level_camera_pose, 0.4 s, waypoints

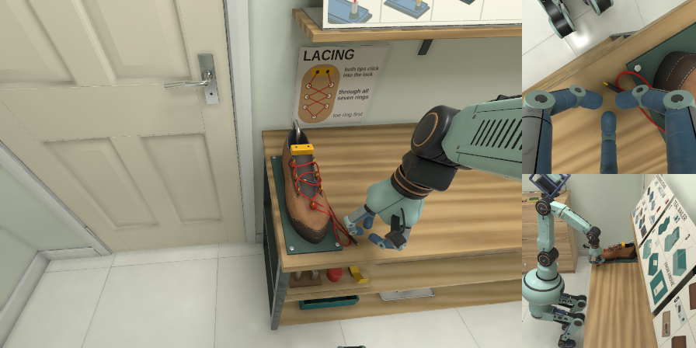R 222 441 254, -17 99 -1, -57 -8 82, 17, tips 0 -17 133, 14 8 132, -15 8 132. Base. Head -5 46. Camera 1305, 0 72 70, 100 0 0
R555610313483599499443492582017t500500500i500500500m500500500 B500500500 E500500

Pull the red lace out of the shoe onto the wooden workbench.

R554622313483599498449493586017 E499500
